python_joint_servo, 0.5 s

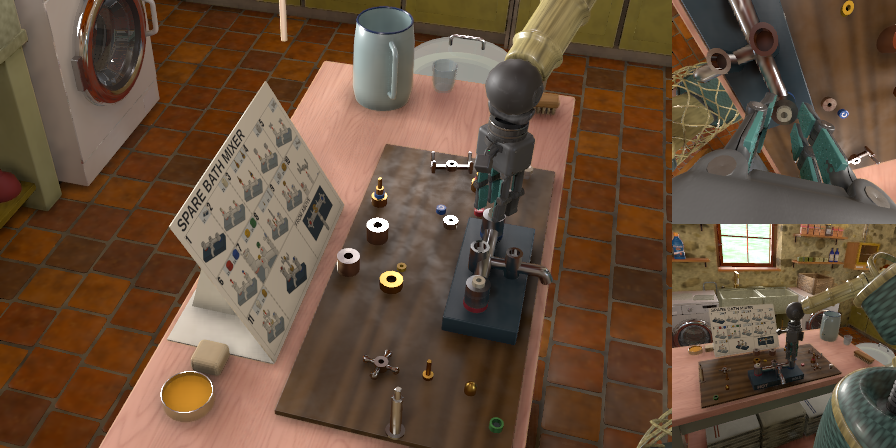R joints 145 37 42 121 -56 -65 18, 604 -156 982, 0 0 -100, 64 -77 0, 31. Torso joints 516. Base. Camera 796 1008 1925, 6 -75 -65, -100 -7 0
arm.servo_j([2.526, 0.642, 0.727, 2.109, -0.975, -1.128, 0.315])
arm.gripper.move(0.031)
torso.move(0.516)
base.move(0.000, 0.000, 0.000)

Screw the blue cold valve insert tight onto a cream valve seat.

arm.servo_j([2.414, 0.718, 0.831, 1.931, -1.026, -1.288, -0.420])
